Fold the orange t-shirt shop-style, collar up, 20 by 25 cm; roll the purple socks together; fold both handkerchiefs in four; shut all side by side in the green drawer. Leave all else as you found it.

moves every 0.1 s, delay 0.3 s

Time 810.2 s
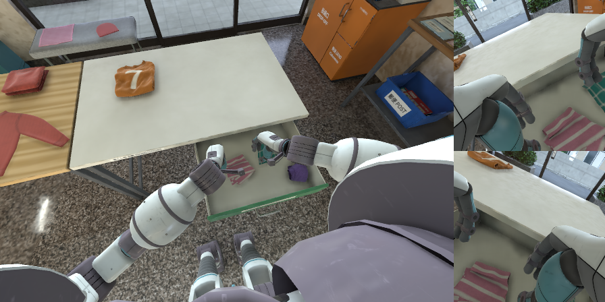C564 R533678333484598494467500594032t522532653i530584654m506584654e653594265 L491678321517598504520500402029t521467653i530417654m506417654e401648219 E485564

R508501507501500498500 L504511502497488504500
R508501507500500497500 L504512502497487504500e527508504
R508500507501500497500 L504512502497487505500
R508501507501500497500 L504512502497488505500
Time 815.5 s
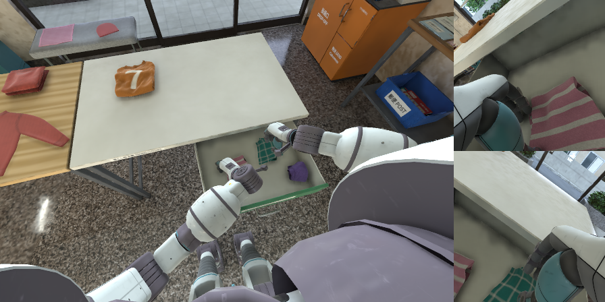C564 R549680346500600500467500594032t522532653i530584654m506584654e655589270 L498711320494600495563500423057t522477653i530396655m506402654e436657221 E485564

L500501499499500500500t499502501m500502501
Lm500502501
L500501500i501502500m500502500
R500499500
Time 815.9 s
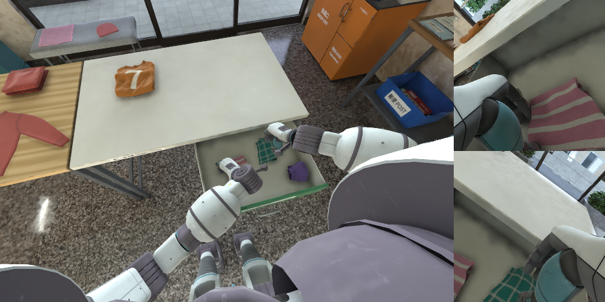C564 R549680346500600500467500594032t522532653i530584654m506584654e655589269 L498711320494600495563500422046t522471652i529402655m506407654e436657221 E485564

R499495501e501495505 L500497500t500502500m499500500
R498490502501499501500 L500492500t500505500i500501500m500497500
R496485504 L500486500t500508500m500495500e497499504
R495481504500499502500 L500482500500502500500
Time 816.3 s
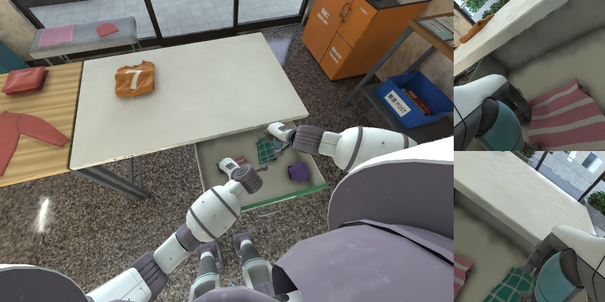C564 R549680346500600500467500594032t522532653i530584654m506584654e655589270 L498710319494600494563499422046t521472653i530403655m506409654e436657221 E485564

R495478504500499502500 L502484501500507499500
R496478505501499502500 L504490502500511499500
R495478505501499502500 L506494503500514499500
R494478506501499502500 L506496503500515499500
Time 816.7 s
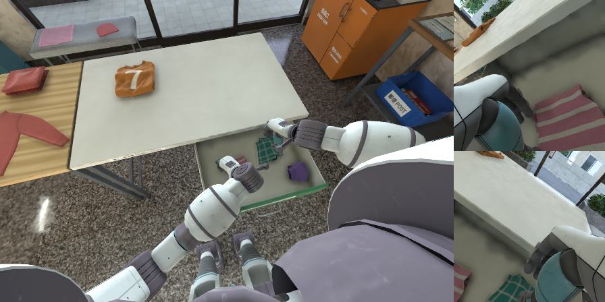C564 R547673347498600501466498594032t522532653i530584654m506584654e656585272 L498704319494600494561499421055t521479653i530403655m506404654e435656222 E485564

R493479508501499502500 L505497503500515499500
R491481511501499503500 L505498503500515498500e480496508
R489485514501498503500 L505499502500515498500e479495508
R488488516501498503500 L506499502500515498500e481495507
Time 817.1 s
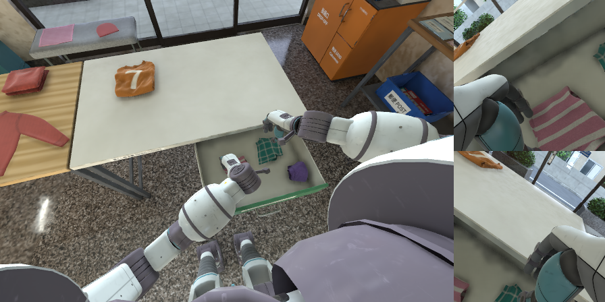C564 R544663350495600502465496593032t522532653i530584654m506584654e657581274 L501702321494600495543499410056t521480653i530403655m506404654e429655224 E485564

R488490517501498503500 L505499503501515498500e482495508
R487492518501498503500 L506499502500515498500e482495508
R486494518502498503500 L505499502500515498500e482494509
R487494519502498502500 L505498504500515498500e483493510
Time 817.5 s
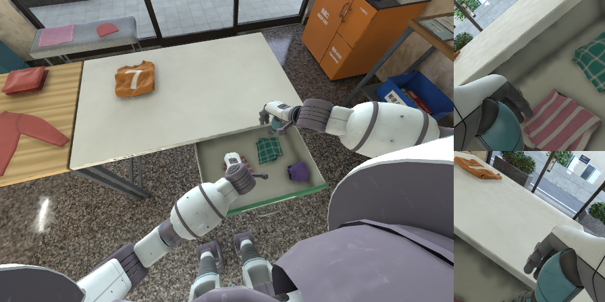C564 R540657356491600504463493592032t522532653i530584654m506584654e656582277 L503701322495600497522498402056t521480653i530403655m506404654e421653227 E485564

R487495518501498502500 L505499503500515498500e483493510
R487495519501498503500 L505499503500514498500e483492511
R486495519502498503500 L505499502500514498500e483492512
R487495519502499503500 L505499503500515499500
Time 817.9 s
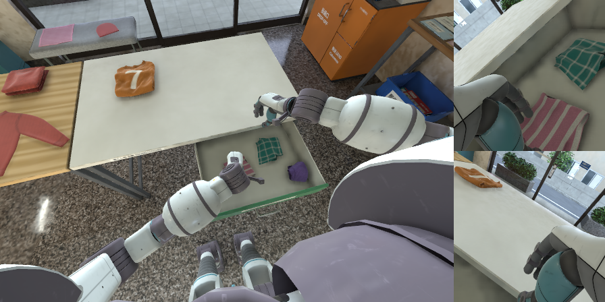C564 R534654364487599505460490591032t522532653i530584654m506584654e652587281 L506700323496600498500498400056t521480653i530404655m506404654e413651231 E485564

R486496518501499503500 L505500502500515499500
R487495519502498503500 L505499503500515498500
R487495519502498503500 L505501503500515498500
R487495519501498502500 L505502503500514498500
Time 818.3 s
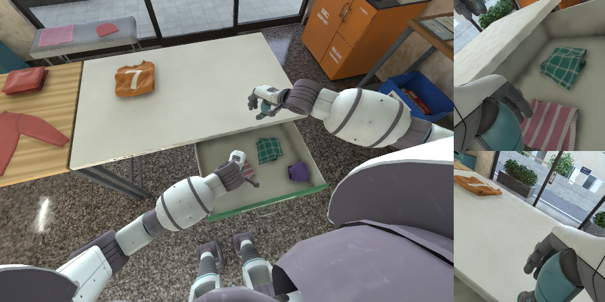C564 R528652372483598506458487590032t522532653i530584654m506584654e647592285 L508700324497600499478499403056t521480653i530404655m506404654e407648236 E485564

R486495519501498502500 L504506503500513498500
R486495519502498503500 L503511502500511498500
R488496517502498503500 L502516502500506499500e495496507
R490496515 L501517501
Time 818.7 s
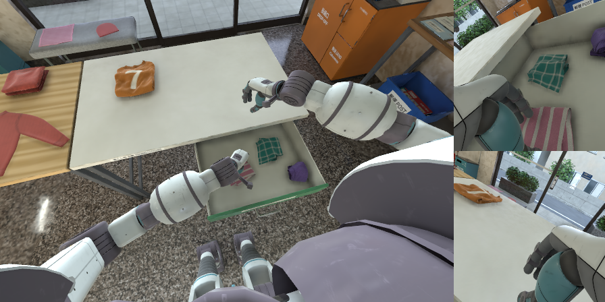C564 R522650380480598508456484588032t522532653i530584654m506584654e642597290 L511700325499600501457500410056t521480653i530404655m506404654e401644242 E485564

R491496512501499502500 L501514500
R493497509501499502500 L500511499
R496498505 L500506500
hold
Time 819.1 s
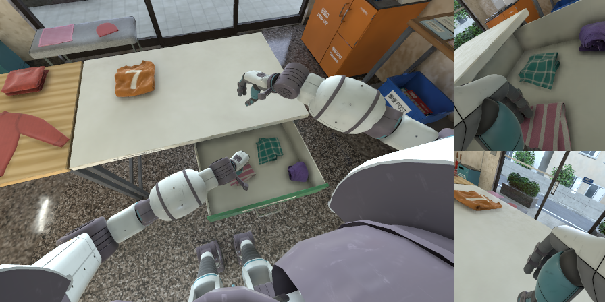C564 R516648387476597509454481587032t522532653i530584654m506584654e637600294 L511707326500600500450500413056t521480653i530404655m506404654e399642245 E485564

hold
hold
hold
hold
L500502500
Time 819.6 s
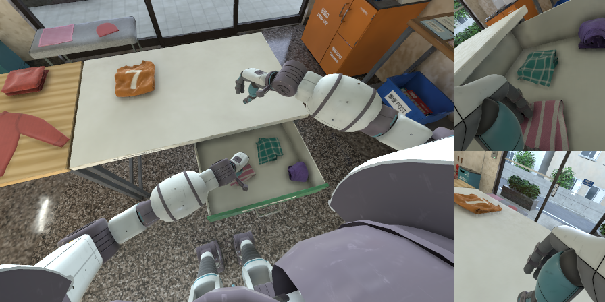C564 R515647389475596509454480586032t522532653i530584654m506584654e635602296 L511709326500600500450500413056t521480653i530404655m506404654e400643244 E485564

L500504500
hold
L500501500
hold
hold
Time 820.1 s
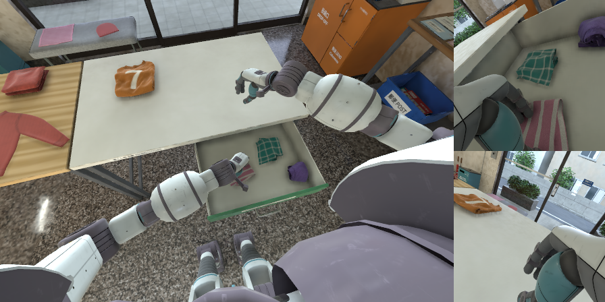C564 R515647389475596509454480586032t522532653i530584654m506584654e635602296 L511710326500600500450500413056t521480653i530404655m506404654e400643244 E485564

L500500499
L502500496500501500500
L505500493
L507500490500502500500
L509500488500502500500
L510501487500502500500
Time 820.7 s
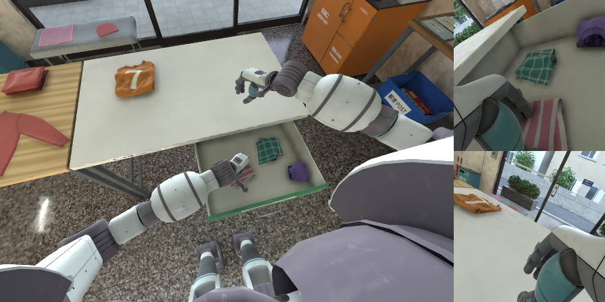C564 R515647389475596509454480586032t522532653i530584654m506584654e635602296 L512710325500600500450500414056t521480653i530404655m506404654e400643244 E485564

L510501486500503500500
L510500485500503500500e501501498
L511500485500503500500
L511500486500503500500
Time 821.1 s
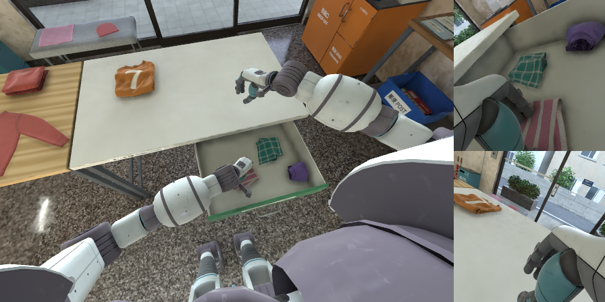C564 R515647389475596509454480586032t522532653i530584654m506584654e635602296 L516710320500600501447500415056t521480653i530404655m506404654e402644242 E485564

L511500486
L512500486500502500500
L514500488500503500500
L515500491500503500500t500501501
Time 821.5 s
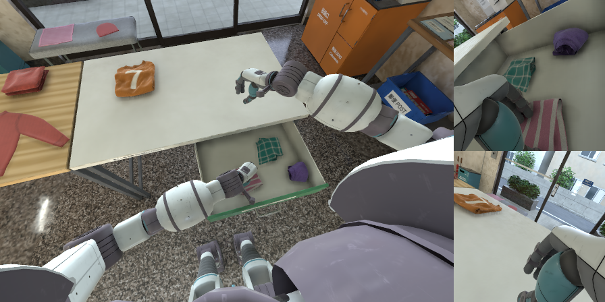C564 R515647389475596509454480586032t522532653i530584654m506584654e635602296 L520710313500600501443500418056t521480653i530404655m506404654e403645240 E485564

L516500493500503500500
L517500496
L517500498500502500500t500499500e512502508
L518501500500502500500
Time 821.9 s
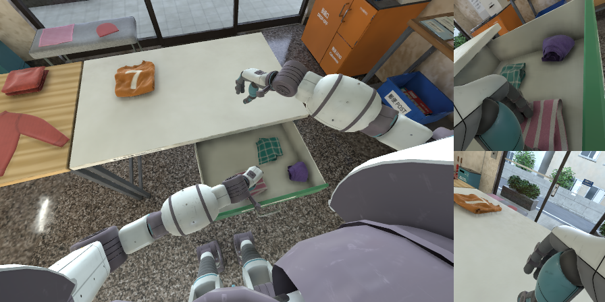C564 R515647389475596509454480586032t522532653i530584654m506584654e635602296 L526710309500600501440500420057t521481653i530404655m506404654e406647239 E485564

L518500502500502499500t501499499
L518500503499502499500
L517500504500502500500
L518500504
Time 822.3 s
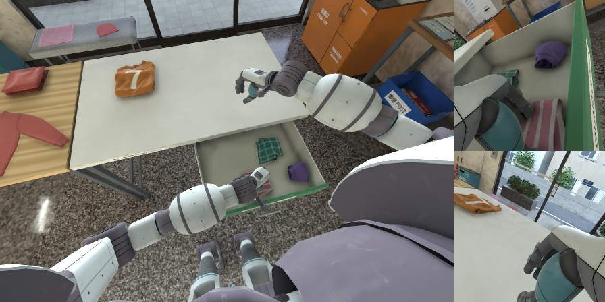C564 R515647389475596509454480586032t522532653i530584654m506584654e635602296 L534710308500600501438500422056t521481654i530404655m506404654e411648242 E485564

L517501503500501500500
L518499503500502500500
L517500504500502500500e513500510
L516500503e512500509
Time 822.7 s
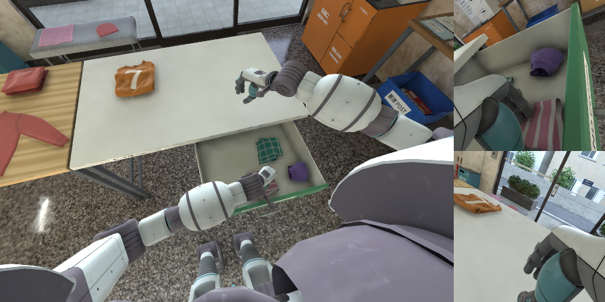C564 R515648389475596509454480586032t522532653i530584654m506584654e635602296 L542710310500600500436500423056t522480653i530404655m506404654e418649245 E485564

L514500503500501500500
L512499502
L509499502500501499500
hold
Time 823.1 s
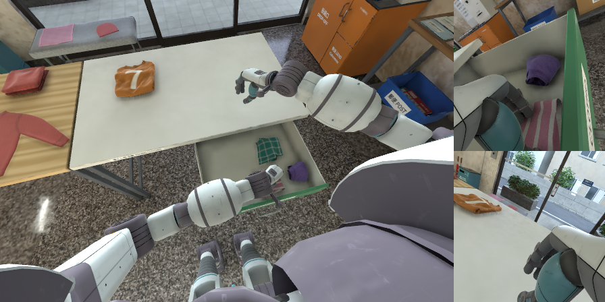C564 R515648389475596509454480586032t522532653i530584654m506584654e635602296 L549710311500600500434500424056t522480653i530404655m506404654e424649249 E485564

hold
hold
Rt500496500i500504500m500504500 L503500501
Rt500493500i500507500m500508500 L505500501
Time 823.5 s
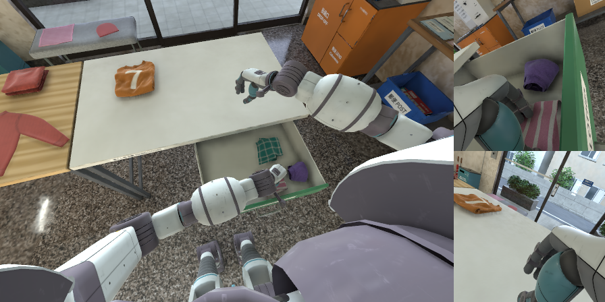C564 R515647389475596509454480586032t522532653i530584654m506584654e635602296 L552710312500600500434500425056t522480653i530404655m506404654e427650250 E485564

Rt500490500i500510500m500510500 L506500502
Rt500489500i500511500m500511500 L506498502
Rt500488500i500511500m500511500 L503488501
Rt500488500i500511500m500511500 L499475500
Rt500489500i500510500m500510500 L496463501e494496508
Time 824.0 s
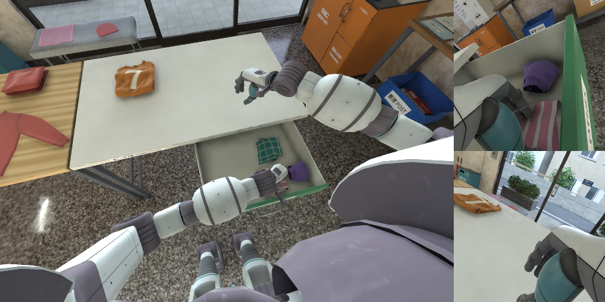C564 R515647389475596509454480586045t522526653i530591655m506591654e635602296 L553710312500600500434500425056t522480653i530404655m506404654e429650251 E485564

Ri500507500m500507500 L492457502500499500500e492495510
L481457504501496500500e486495505
L470459506501492500500e480496499
L463462509501490500500
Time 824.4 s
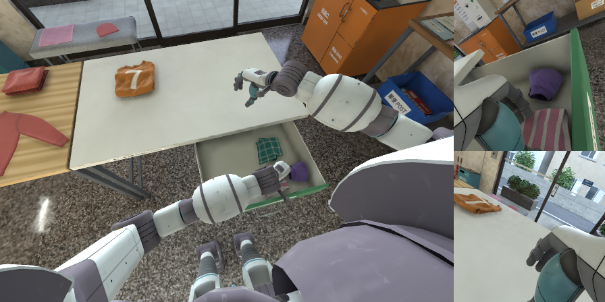C564 R515647389475596509454479586073t521511653i530604655m506605654e635602296 L554700313501600500434501425056t522480653i530404655m506404654e428649252 E485564

L460465509501490500500
L459466509501489500500
L459466510501489500500
L459467510501489500500e477493496
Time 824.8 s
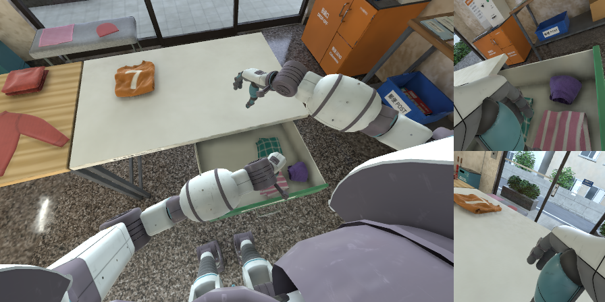C564 R515648389475596509454479586080t521508653i530608655m506608654e635602296 L542683315501600502441502419056t522480653i530404655m506404654e420647252 E485564

L457469511501489500500e476492498
L455473513501490500500e475491497
L453478515500491500500e473491496
L451481517500492500500e471488496
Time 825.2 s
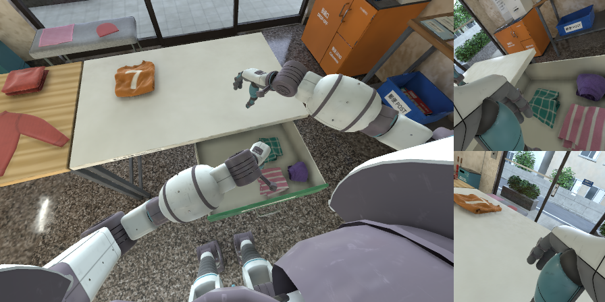C564 R515648389475596509454479586080t521508653i530608655m506608654e635602296 L525668319502600504455504411056t522480653i530404655m506404654e410645249 E485564

L451485517500492500500e469486495
L451488518501493501500
L450490519501493501500
L450492519500494500500
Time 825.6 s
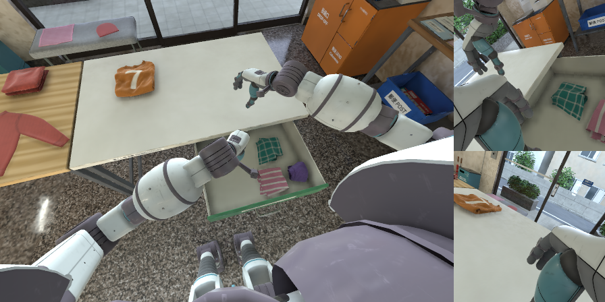C564 R515647389475596509454479586080t521508653i530608655m506608654e636602296 L505657325502600505467506406056t522480653i530404655m506404654e398641247 E485564

L450493519500494500500
L450493520501494501500e469480493
R498500501 L450493520501494501500
R489500504500499499500 L450493520500494500500
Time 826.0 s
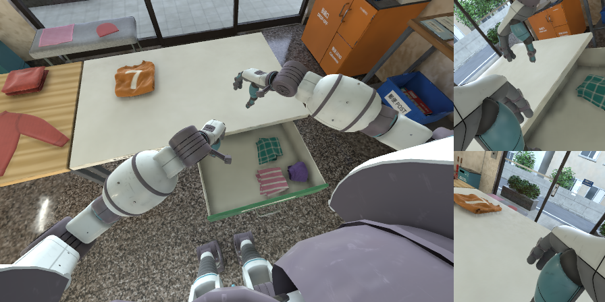C564 R515648389475596509454480586080t521508653i530608655m506608654e635602296 L484653333502600506477506403056t522480653i530404655m506404654e384634244 E485564

R478500507 L450494519500494500500
R467500511499498499500 L450493520500494500500
R459500513499498499500 L450494520500494500500
R454500515499498498500e460516529 L451495522500495500500e478480494
